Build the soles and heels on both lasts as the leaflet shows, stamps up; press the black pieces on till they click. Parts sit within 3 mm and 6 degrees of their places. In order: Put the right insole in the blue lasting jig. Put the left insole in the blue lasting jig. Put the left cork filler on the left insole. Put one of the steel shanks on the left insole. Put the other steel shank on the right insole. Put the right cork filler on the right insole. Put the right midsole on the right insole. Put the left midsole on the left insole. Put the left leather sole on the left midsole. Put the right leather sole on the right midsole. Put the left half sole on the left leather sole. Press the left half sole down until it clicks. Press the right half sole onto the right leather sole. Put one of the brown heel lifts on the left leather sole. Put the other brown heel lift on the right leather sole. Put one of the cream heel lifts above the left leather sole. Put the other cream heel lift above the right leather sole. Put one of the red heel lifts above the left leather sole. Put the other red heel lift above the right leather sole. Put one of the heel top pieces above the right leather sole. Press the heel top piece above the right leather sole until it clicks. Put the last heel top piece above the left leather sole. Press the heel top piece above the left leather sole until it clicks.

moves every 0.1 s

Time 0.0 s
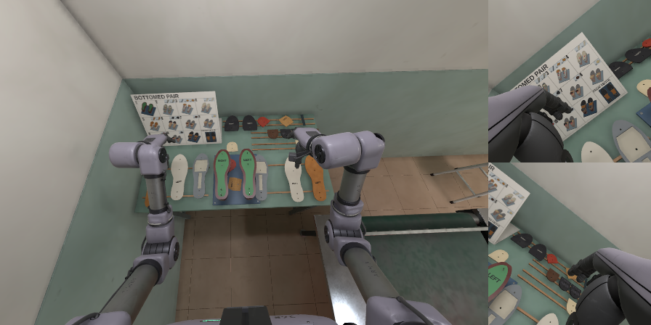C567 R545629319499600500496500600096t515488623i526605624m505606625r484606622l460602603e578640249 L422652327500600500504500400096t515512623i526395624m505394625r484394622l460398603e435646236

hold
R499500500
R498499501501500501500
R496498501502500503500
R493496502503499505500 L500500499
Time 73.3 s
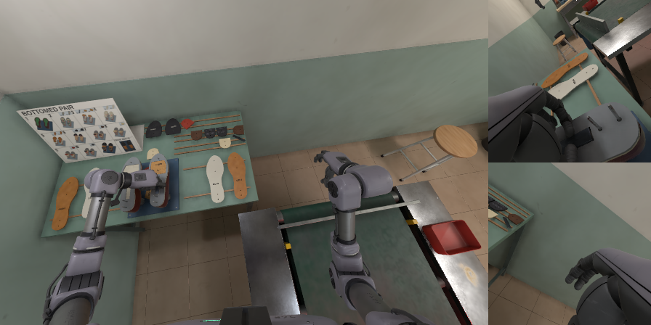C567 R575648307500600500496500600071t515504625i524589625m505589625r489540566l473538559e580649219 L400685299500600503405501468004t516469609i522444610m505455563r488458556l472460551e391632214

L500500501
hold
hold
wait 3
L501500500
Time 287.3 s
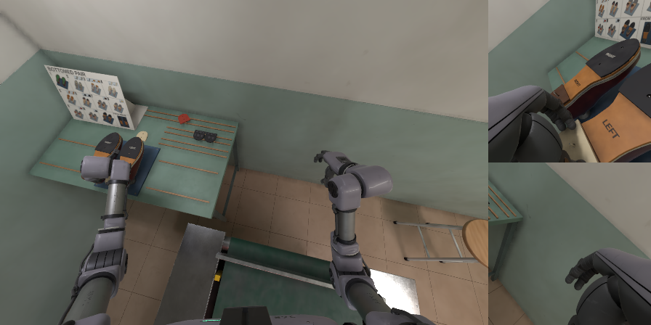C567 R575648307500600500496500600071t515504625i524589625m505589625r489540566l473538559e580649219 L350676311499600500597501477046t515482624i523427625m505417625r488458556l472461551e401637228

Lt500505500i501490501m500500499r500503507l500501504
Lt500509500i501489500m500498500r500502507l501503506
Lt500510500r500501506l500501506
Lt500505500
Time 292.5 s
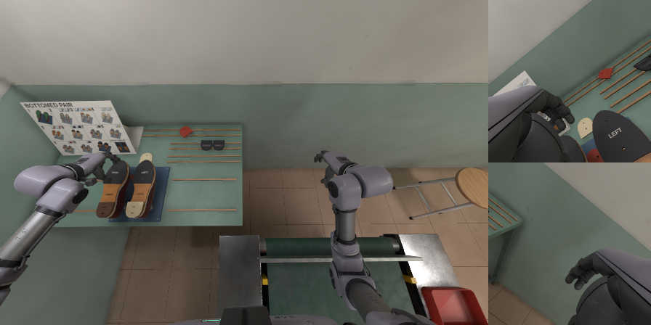C567 R575648307500600500496500600071t515504625i524589625m505589625r489540566l473538559e584649220 L370652308500600501506501400059t515490624i524416625m505416625r489460566l473462559e369597199

B509572455
B509571456
B509570457
B508566460
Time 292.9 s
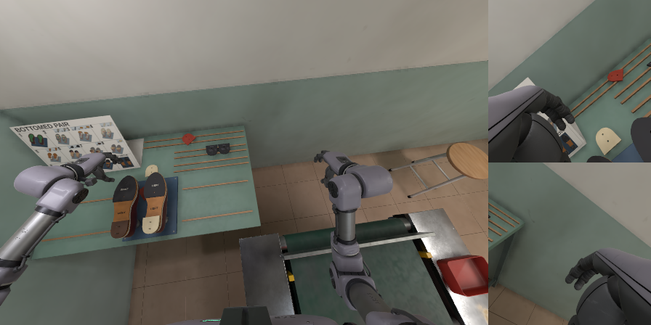C567 R575648307499600500496500600071t515504625i524589625m505589625r489540566l473538559e584649220 L370652308500600500506500400059t515490624i524416625m505416625r489460566l473462559e369597199

B507562462
B506557465
B506551469
B505544473
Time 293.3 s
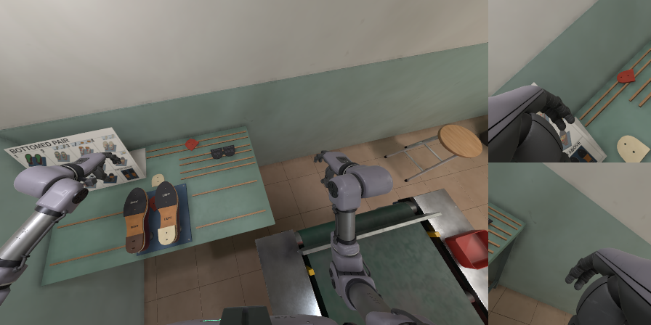C567 R575648307500600500496500600071t515504625i524589625m505589625r489540566l473538559e582649219 L370652308500600500506500400059t515490624i524416625m505416625r489460566l473462559e367597200

B504537477
B503528482
B502520488
B501510494
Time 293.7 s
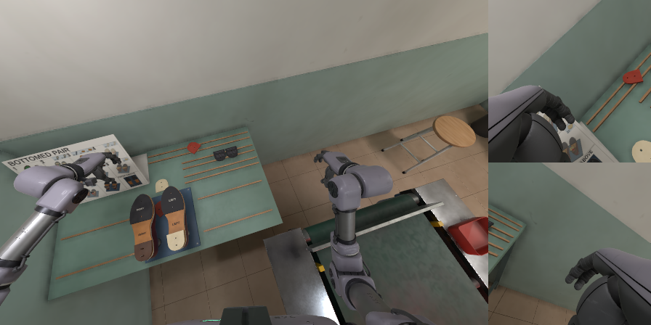C567 R575648307500600500496500600071t515504625i524589625m505589625r489540566l473538559e581649219 L370652308500600501506501400059t515490624i524416625m505416625r489460566l473462559e366597201

hold
hold
hold
hold
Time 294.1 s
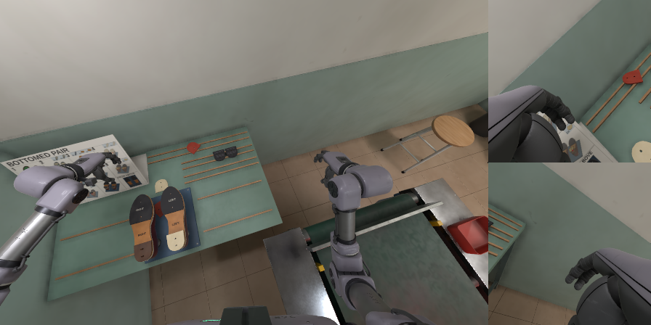C567 R575648307500600500496500600071t515504625i524589625m505589625r489540566l473538559e580649219 L370652308500600501506501400059t515490624i524416625m505416625r489460566l473462559e365597201

hold
hold
L503509499500506500500
L507518499500514500500
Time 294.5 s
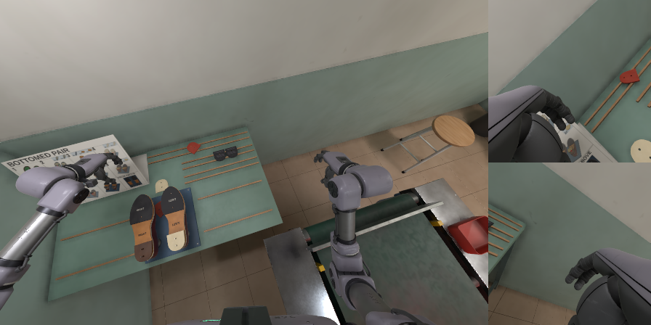C567 R575648307500600500496500600071t515504625i524589625m505589625r489540566l473538559e580649219 L371654308500600501500501400059t515490624i524416625m505416625r489460566l473462559e365598201

L513530499500522500500
L516537499500528500500
L518542498500531500500
L518542498500532500500
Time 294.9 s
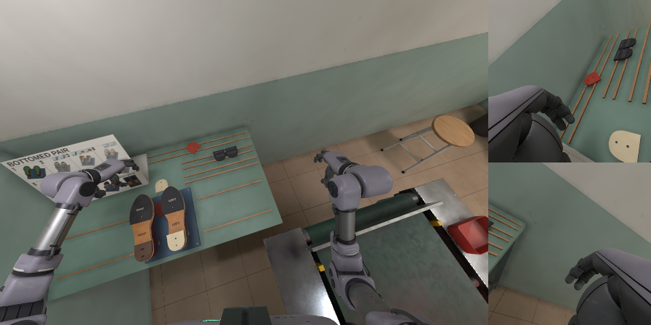C567 R575648307500600500496500600071t515504625i524589625m505589625r489540566l473538559e580649219 L377670307500600500461500408059t515490624i524416625m505416625r489460566l473462559e374614204

L518543498500533500500
L519544498500533500500
L519543498500533501500
L518542498500532501500
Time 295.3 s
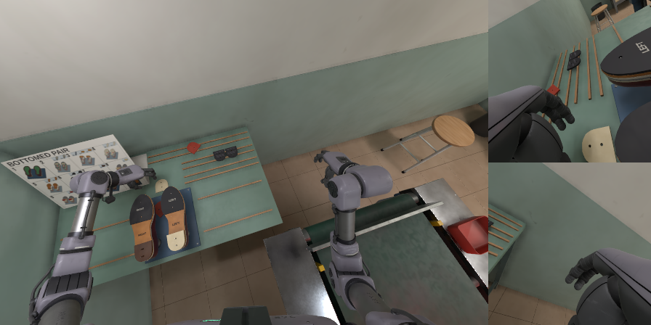C567 R575648307500600500496500600071t515504625i524589625m505589625r489540566l473538559e580649219 L385688306501600500423500436059t515490624i524416625m505416625r489460566l473462559e386628215

L516538498500529500500
L513532499500525500500
L510523499500518501500
L507516499500513501500
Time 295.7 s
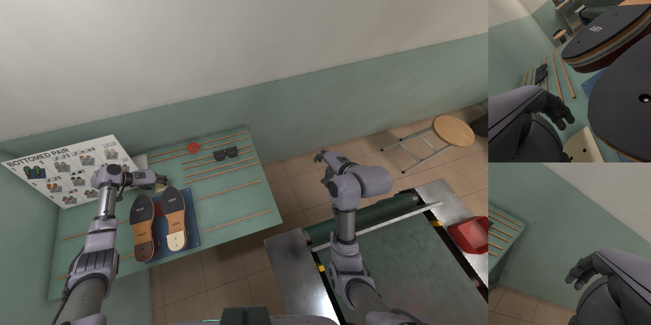C567 R575648307500600500496500600071t515504625i524589625m505589625r489540566l473538559e580649219 L391701306501600500407501464059t515490624i524416625m505416625r489460566l473462559e397634227

L503508499
L500502500500502500500
hold
hold
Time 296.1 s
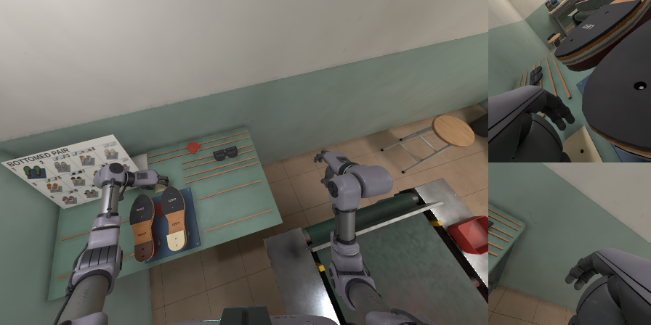C567 R575648307500600500496500600071t515504625i524589625m505589625r489540566l473538559e580649219 L391702305501600500406501467059t515490624i524416625m505416625r489460566l473462559e399634230

L500507500
L500514500
L501516500
L500514500
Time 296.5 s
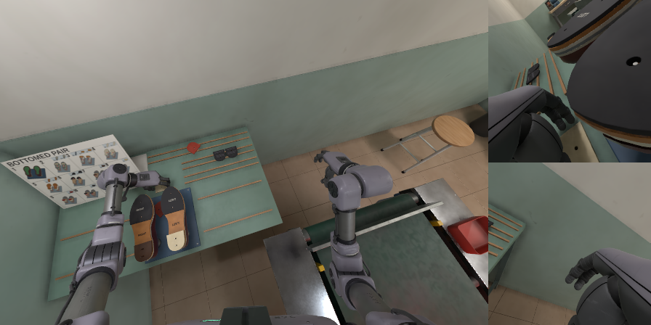C567 R575648307500600500496500600071t515504625i524589625m505589625r489540566l473538559e580649219 L391706305501600500406501467059t515490624i524416625m505416625r489460566l473462559e400635232

L500509500
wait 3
Lt500499500i500501500
Lt500494500i500504501m500503500
Lt500492499i500504500m500504499r500499498l500500498
Lt500492500i500504500r500500497
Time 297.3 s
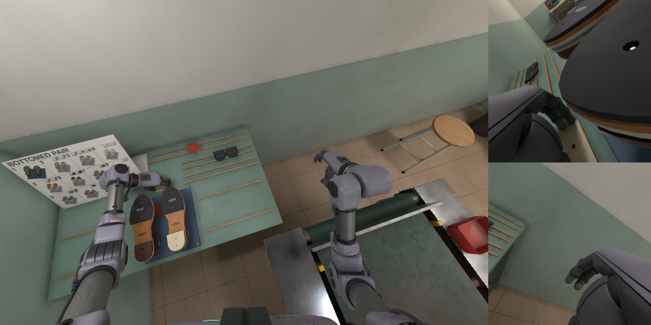C567 R575648307500600500496500600071t515504625i524589625m505589625r489540566l473538559e580649219 L391708306501600500406501467057t515489624i524417626m505417625r489460565l473462559e401635233

Lt500492500i500504500m500504500r500500497l500500497
Lt500492500i500505500m500504500r500500497
Lt500492500i500505500m500505500l500499498
Lt501492499i500505499r500499498l500499498
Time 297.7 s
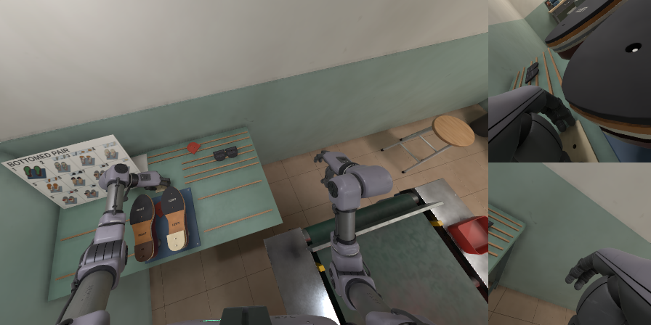C567 R575648307500600500496500600071t515504625i524589625m505589625r489540566l473538559e580649219 L391708306501600500406501467050t515485624i523421625m505419625r489460561l473462556e401635233

Lt501491499i500505500m500506499r500499498
L500502499t501489499r500499498l500499498
hold
L500501499t501487498i500506499m500507499r500499498l500499498
Lt501486498m500508499r500499498
Lt501485497i499507499r500499498l500500498
L500500500
hold
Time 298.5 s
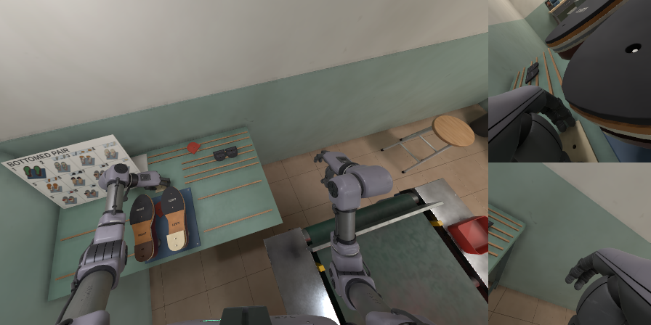C567 R575648307500600500496500600071t515504625i524589625m505589625r489540566l473538559e580649219 L391708306501600500406501467049t514484624i523421625m505419625r488457557l472460551e401635233

L500499500
hold
L499499500500499500500
L499498500500498500500
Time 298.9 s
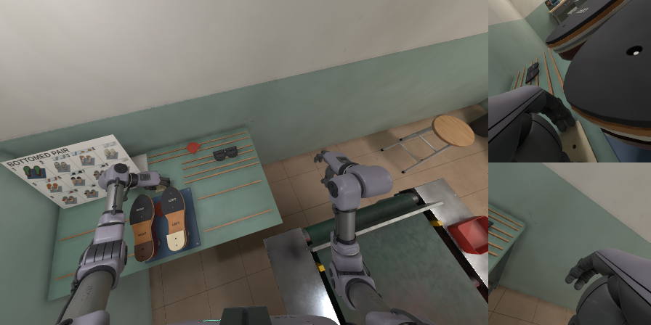C567 R575648307500600500496500600071t515504625i524589625m505589625r489540566l473538559e580649219 L391708306501600500406501467049t514484624i523421625m505419626r488457557l472461551e401635233

L499495501500493500500
L498492502500486500500
L496488502500478500500
L494485503500472500500
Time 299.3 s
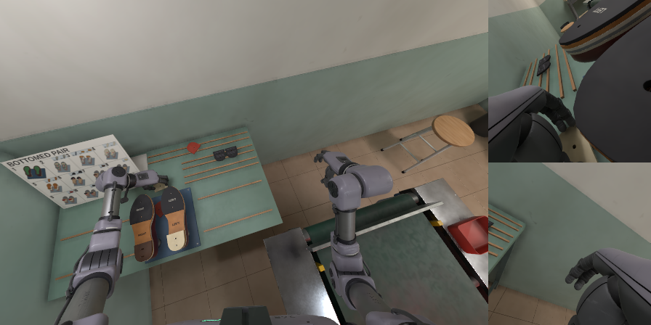C567 R575648307500600500496500600071t515504625i524589625m505589625r489540566l473538559e580649219 L390704307500600500414500450049t514484624i523421625m505419626r488457557l472461551e398635226

L494483504500468499500
L494483504500467499500
L495483504500467500500
L495483504500467500500
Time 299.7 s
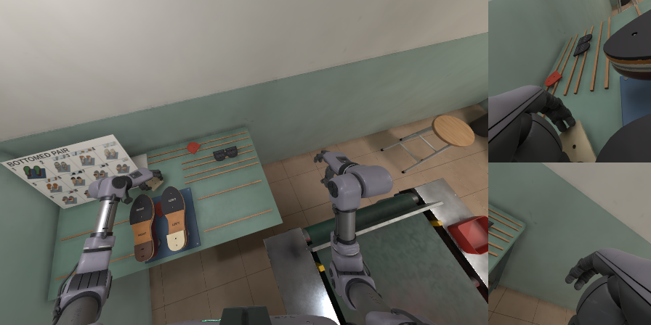C567 R575648307500600500496500600071t515504625i524589625m505589625r489540566l473538559e580649219 L387697308501600500446500416049t514484624i523421625m505419626r488457557l472461551e394635213

L495483504501467500500
L494483504501467500500
L495484503500467500500
L495483504500467500500
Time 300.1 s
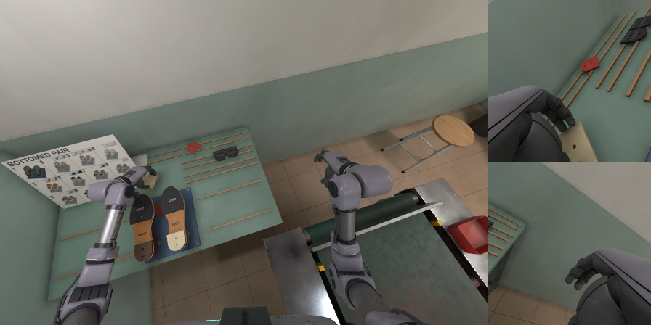C567 R575648307500600500496500600071t515504625i524589625m505589625r489540566l473538559e580649219 L385690310501600501490501401049t514484624i523421625m505419626r488457557l472461551e396637206

L494483504500466500500
L494483504500466500500
L494483504499466500500
L494483505499467500500
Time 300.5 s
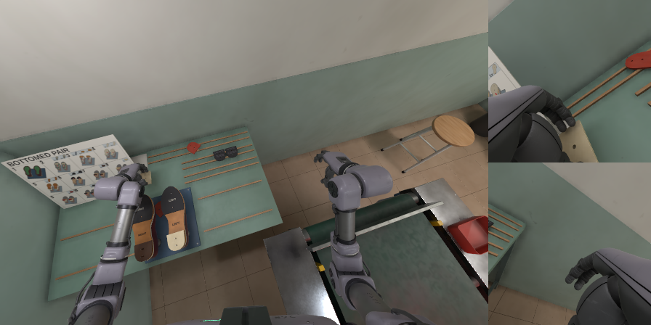C567 R575648307500600500496500600071t515504625i524589625m505589625r489540566l473538559e580649219 L383682311501600501538501408049t514484624i523421625m505419626r488457557l472461551e403642208

L494484505499467501500
L494484504499467501500
L495484504499467500500
L494483504499467500500
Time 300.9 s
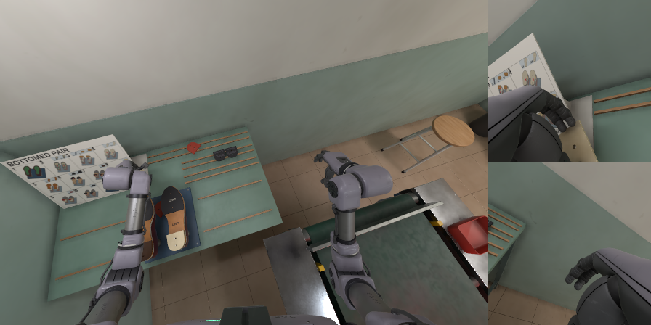C567 R575648307500600500496500600071t515504625i524589625m505589625r489540566l473538559e580649219 L380675313500600501576501435049t514484624i523421625m505419626r488457557l472461551e412645217

L495484504499469500500
L496486503499472500500
L497490503499478500500
L497493502499484500500
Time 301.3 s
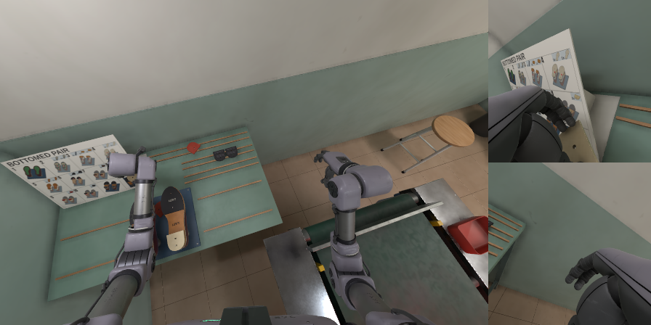C567 R575648307500600500496500600071t515504625i524589625m505589625r489540566l473538559e580649219 L378669314500600501595500470049t514484624i523421625m505419626r488457557l472461551e418644229

L498496501499491500500
L499498500499496500500
hold
hold
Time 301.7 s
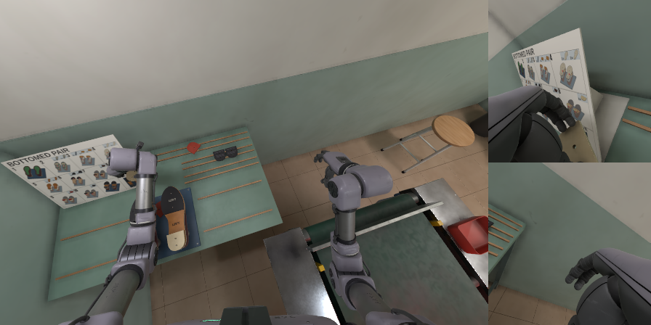C567 R575648307500600500496500600071t515504625i524589625m505589625r489540566l473538559e580649219 L378668315500600500598500478049t514484624i523421625m505419626r488457557l472461551e419644232

B500499501
B498493508
B495483520
B491470535
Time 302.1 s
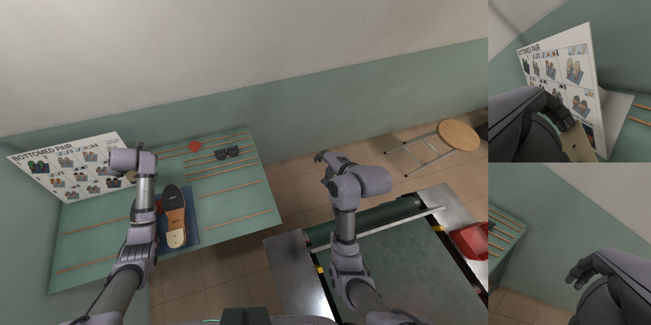C567 R575648307500600500496500600071t515504625i524589625m505589625r489540566l473538559e579649218 L377668315500600500598500478049t514484624i523421625m505419626r488457557l472461551e419644234

B488458549
B486449560
B485441569
B485438573
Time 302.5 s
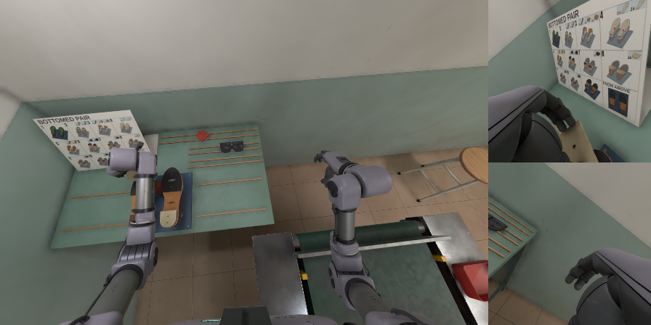C567 R575648307500600500496500600071t515504625i524589625m505589625r489540566l473538559e577649218 L378668315500600500598500478049t514484624i523421625m505419626r488457557l472461551e417644236

B484437574
B484438573
B485442569
B487449560
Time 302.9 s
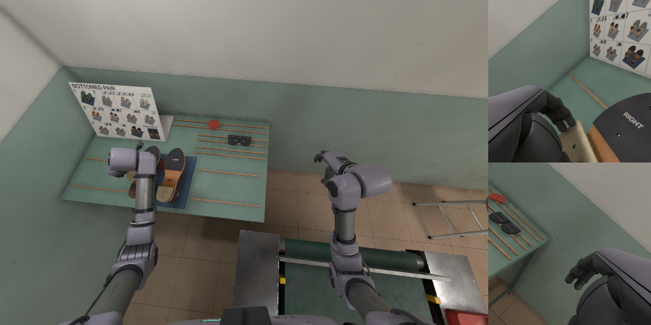C567 R575648307500600500496500600071t515504625i524589625m505589625r489540566l473538559e577649218 L378668314500600500598500478049t514484624i523421625m505419626r488457557l472461551e417644235

B489458549
B492468537
B495481523
hold
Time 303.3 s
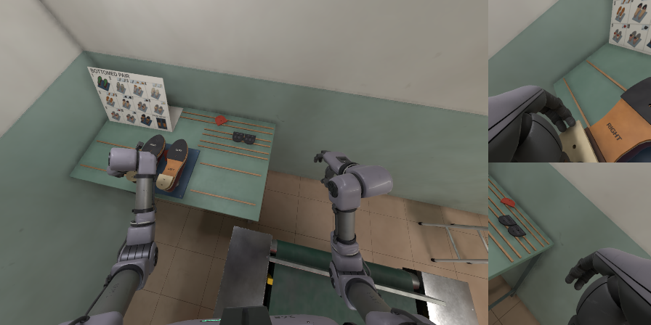C567 R575648307500600500496500600071t515504625i524589625m505589625r489540566l473538559e579649219 L378668315500600500598500478049t514484624i523421625m505419626r488457557l472461551e419644233

hold
hold
hold
hold
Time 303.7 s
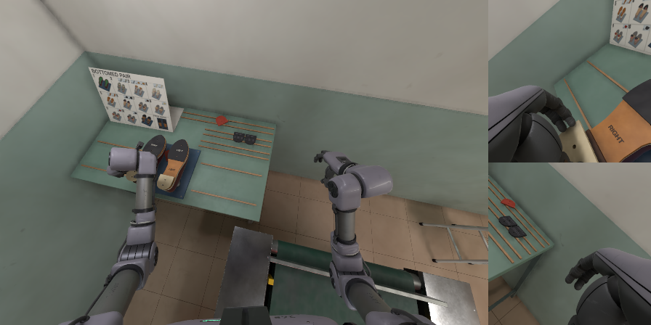C567 R575648307500600500496500600071t515504625i524589625m505589625r489540566l473538559e580649219 L378668315500600500598500478049t514484624i523421625m505419626r488457557l472461551e419644232

hold
L500505500499499501500
L500511500499498502500
L501512500
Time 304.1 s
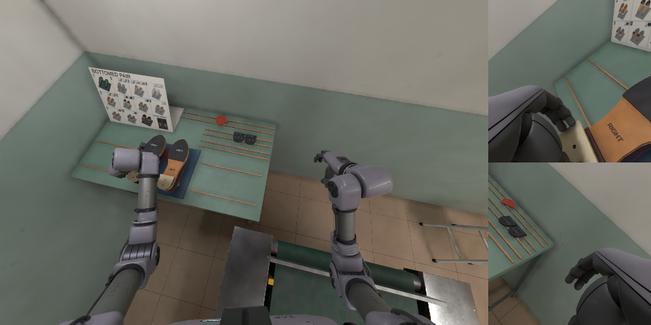C567 R575648307500600500496500600071t515504625i524589625m505589625r489540566l473538559e580649219 L378671315498600499598502480049t514484624i523421625m505419626r488457557l472461551e421644233

L500510500
L499510500
L500512500
hold
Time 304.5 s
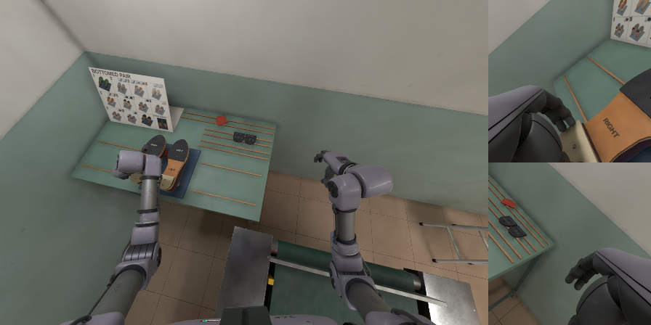C567 R575648307500600500496500600071t515504625i524589625m505589625r489540566l473538559e580649219 L378676315498600499598502480049t514484624i523421625m505419626r488457557l472461551e422645232

L500503499
hold
L500500500
Lt502485498m500508498r500500499l500499500
Lt502490499i500504500m500506499r500501501l500500501
Lt501500500i500498500m500500499r500501505l500501504
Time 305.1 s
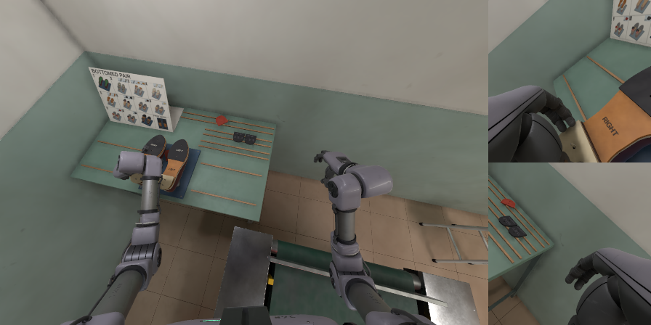C567 R575648307500600500496500600071t515504625i524589625m505589625r489540566l473538559e580649219 L378676315498600499598502480049t514484624i523421625m505419626r488458556l472460551e422645232

Lt501506500i501495500m500496500r500504507l501503506
Lt500508500i501494500r500502507l501502506
Lt500507500r500501505l500501505
Lt500503500r500499503
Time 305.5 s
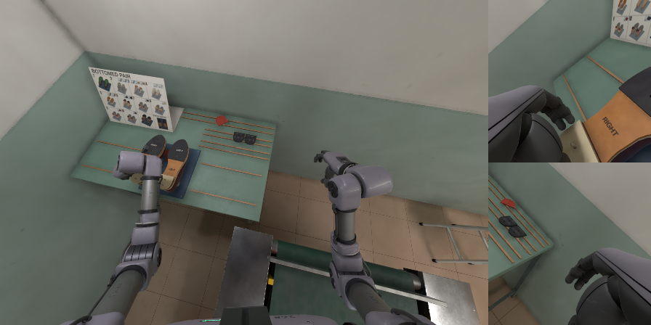C567 R575648307500600500496500600071t515504625i524589625m505589625r489540566l473538559e580649219 L378676315498600499598502480060t515491624i524416625m505415626r489461565l473463558e422645232

hold
L500499500
L500495500
L500490500
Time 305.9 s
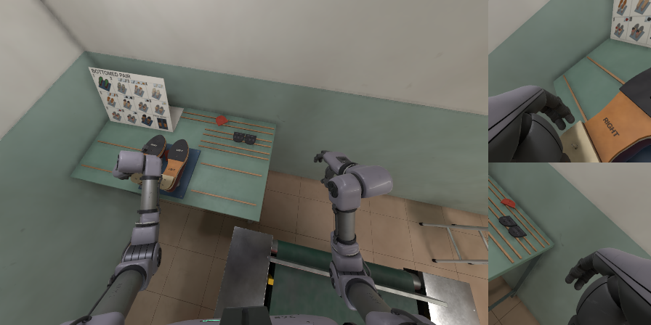C567 R575648307500600500496500600071t515504625i524589625m505589625r489540566l473538559e580649219 L378674315498600499598502480061t515492624i524415625m505415626r489460566l473463560e422645232

L499485500
L499484500
L500489500
hold
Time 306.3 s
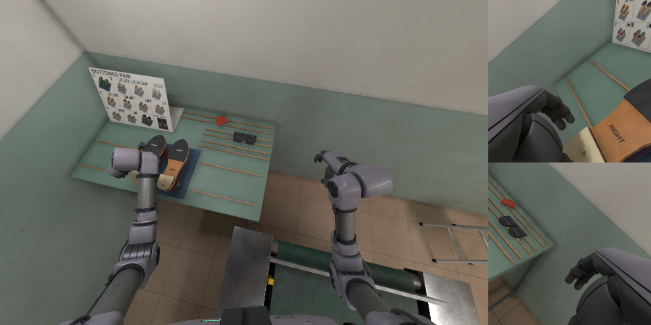C567 R575648307500600500496500600071t515504625i524589625m505589625r489540566l473538559e580649219 L377669315498600499598502480062t515492624i524415625m505415626r489460566l473463560e421644233

hold
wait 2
Lt516491501i501490499m500496501r500500501
Lt542471495i503472494m500484501r500499518l500500506
Lt553447479i505455482m500460496r499477546l499493527
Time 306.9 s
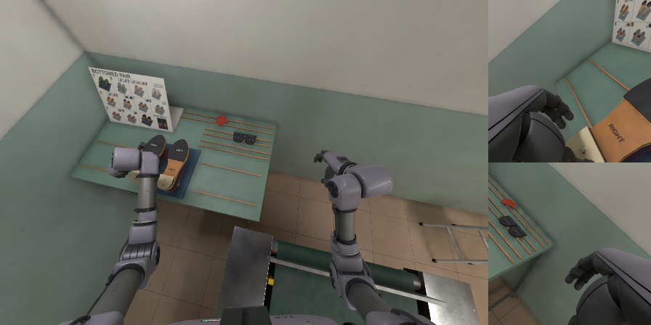C567 R575648307500600500496500600071t515504625i524589625m505589625r489540566l473538559e580649219 L378669315498600499598502480061t525487625i525409625m505413626r489460567l473463560e421644233

Lt537431461i505459478m500446484r494426547l492457543
Lt497430455i503474483m500456481r491400513l484422523
Lt482454469i501490492m500477485r493422485l484424496
Lt482479487i501493492m500490491
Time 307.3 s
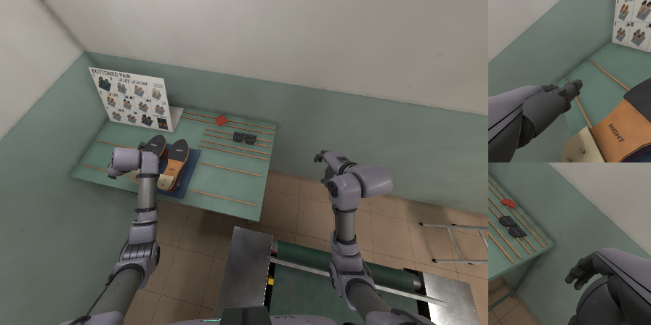C567 R575648307500600500496500600071t515504625i524589625m505589625r489540566l473538559e580649219 L378669315498600499598502480029t563401577i530362603m505354609r481366608l459391597e421644233

Lm500493493r499490490l497487488
L501499500500501500500
L507496498500506500500l500499498
L515493495500513500500m500499499
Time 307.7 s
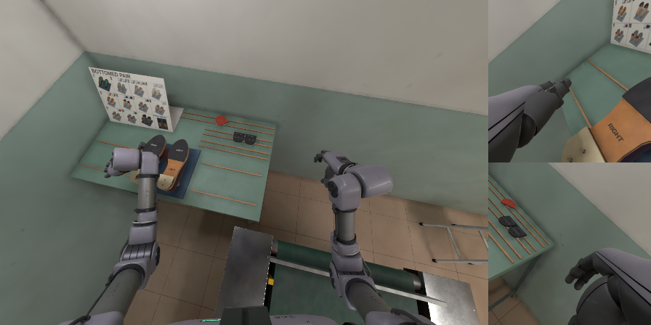C567 R575648307500600500496500600071t515504625i524589625m505589625r489540566l473538559e580649219 L379668314498600499597502476029t556396575i530357597m505347603r480356598l456380588e421644232

L525489491500522500500
L532485489499529499500
L536482488499533499500
L537481489500533499500
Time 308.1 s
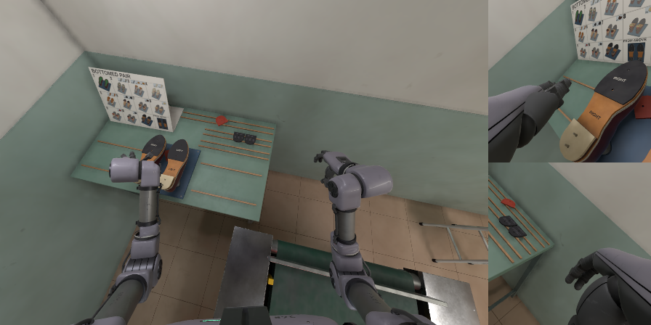C567 R575648307500600500496500600071t515504625i524589625m505589625r489540566l473538559e580649219 L391663310498600499581501442030t556396575i530357597m505346602r480356598l456380588e423648222

L537482488500533499500l500498497
L537482488500533498500
L537482488500533498500
L537482489500533499500
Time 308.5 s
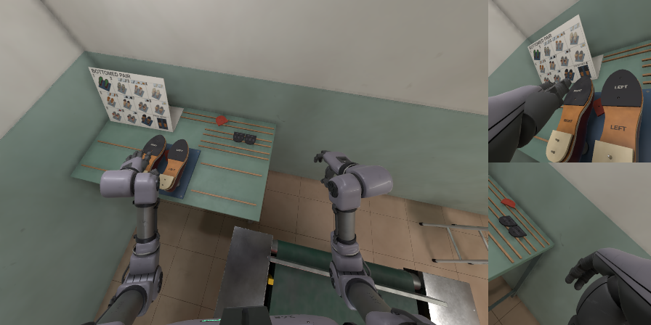C567 R575648307500600500496500600071t515504625i524589625m505589625r489540566l473538559e580649219 L406655305499600500546501411030t556396575i530357597m505346602r480356598l456380588e424649214

L534484489499530499500
L529486491499526498500
L521489494500520499500
L513493496500513499500
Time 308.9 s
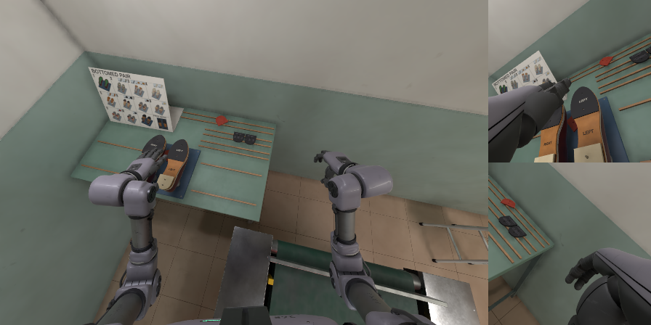C567 R575648307500600500496500600071t515504625i524589625m505589625r489540566l473538559e580649219 L418649302499600501510501400030t556396575i530357597m505346602r480356598l456380588e423649213

L508497498
L502499499500502499500
L500499500
hold
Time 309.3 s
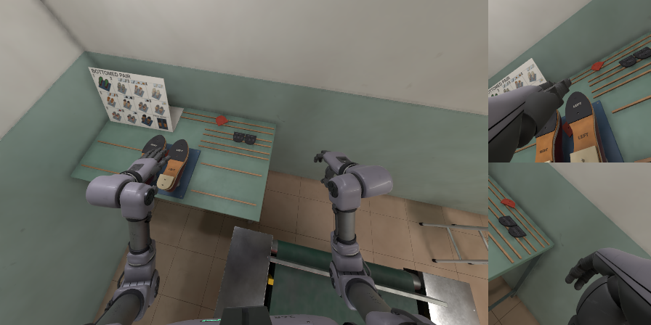C567 R575648307500600500496500600071t515504625i524589625m505589625r489540566l473538559e580649219 L420648301500600501504501400030t556396575i530357597m505346602r480356598l456380588e422649212

hold
hold
B501502498
B503508494
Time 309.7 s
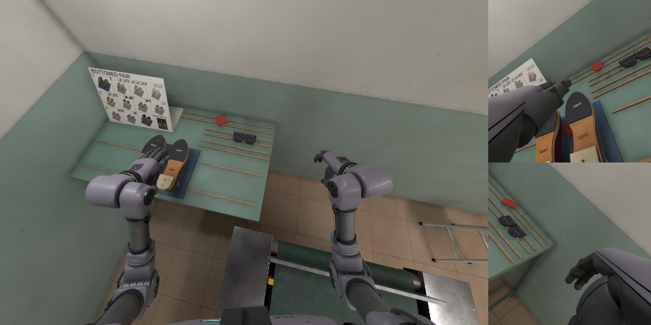C567 R575648307500600500496500600071t515504625i524589625m505589625r489540566l473538559e580649219 L420648301500600501504501400030t556396575i530357597m505346602r480356598l456380588e422649212

B507517488
B511526481
B515534475
B518542469
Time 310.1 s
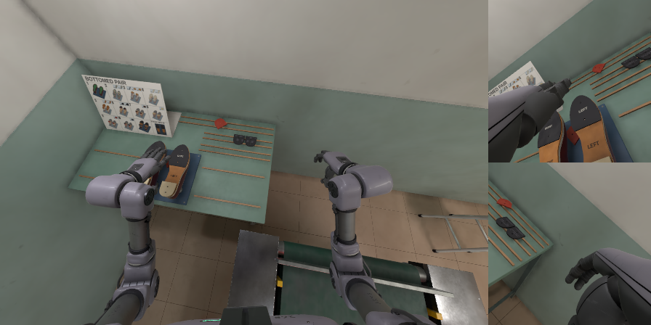C567 R575648307500600500496500600071t515504625i524589625m505589625r489540566l473538559e582649219 L420648301500600501504501400030t556396575i530357597m505346602r480356598l456380588e424649211

B521548465
B524555459
B526559456
L500500501 B528562453
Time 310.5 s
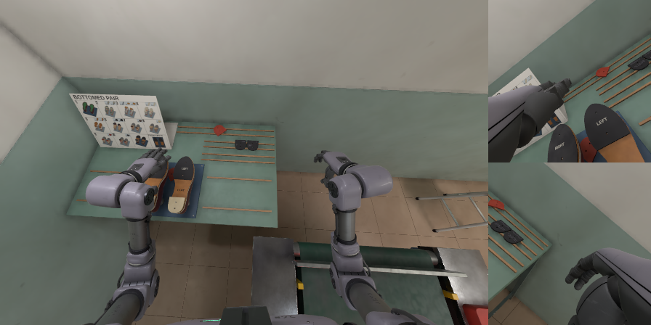C567 R575648307500600500496500600071t515504625i524589625m505589625r489540566l473538559e583649219 L420648301500600500504500400030t556396575i530357597m505346602r480356598l456380588e425649210

B529564452
B529565451
B530566451
B528563453
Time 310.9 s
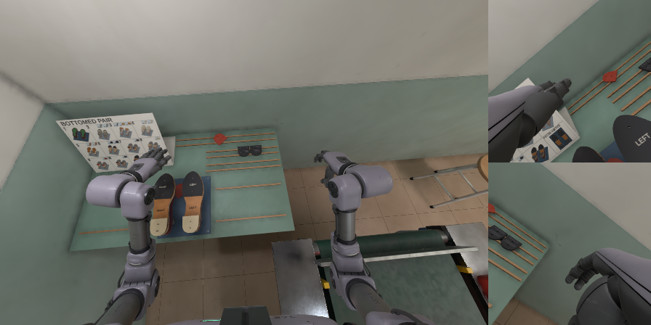C567 R575648307499600500496500600071t515504625i524589625m505589625r489540566l473538559e584649219 L420648301500600500504500400030t556396575i530357597m505346602r480356598l456380588e426649210

B528561454
B526557457
B524554460
B520547465
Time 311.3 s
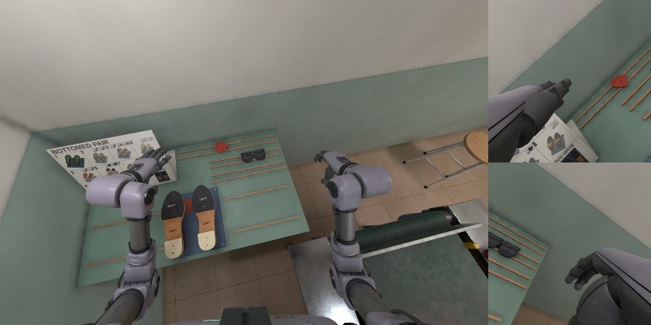C567 R575648307499600500496500600071t515504625i524589625m505589625r489540566l473538559e583649219 L420648301500600501504501400030t556396575i530357597m505346602r480356598l456380588e425649211

B517539470
B514533475
B510524482
B507516488
